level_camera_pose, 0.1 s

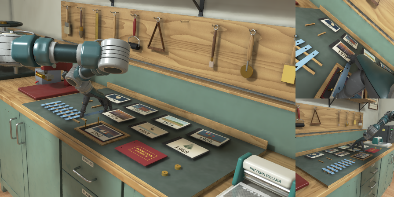R -214 517 1342, -2 100 6, 65 -3 76, 96, tips 16 -17 121, 24 125 114, 4 110 127, -15 127 113, -28 76 109. Base. Camera 612, 2 31 95, 100 -6 0
R447629586498600506565497576096t500500500i500500500m500500500r500500500l500500500 B500500500

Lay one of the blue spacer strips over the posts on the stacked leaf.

R446630586498600506565497576096t500502502i500501499m500498501
